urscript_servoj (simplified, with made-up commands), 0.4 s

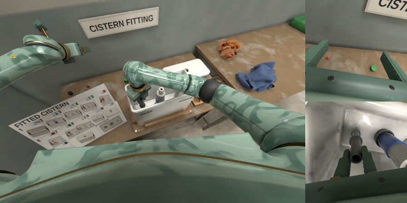R joints 58 5 -74 93 98 -127 -97, 381 34 209, 1 -1 -100, 65 -76 1, 23. L joints 67 61 -69 112 48 -77 -90, 588 334 369, 81 13 -57, 16 -99 0, 110. Torso joints 406. Base. Camera 109 -5 694, 47 -4 -88, -8 -100 0
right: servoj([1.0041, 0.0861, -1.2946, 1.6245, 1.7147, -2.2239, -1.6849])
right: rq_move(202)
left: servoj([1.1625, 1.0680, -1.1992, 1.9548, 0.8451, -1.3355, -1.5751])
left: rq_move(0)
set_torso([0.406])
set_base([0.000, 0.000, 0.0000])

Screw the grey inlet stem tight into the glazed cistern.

right: servoj([1.0302, 0.0937, -1.3309, 1.6196, 1.7093, -2.1643, -1.2009])
right: rq_move(225)
left: servoj([1.1624, 1.0678, -1.1992, 1.9527, 0.8452, -1.3335, -1.5768])
set_base([0.000, 0.000, 0.0002])
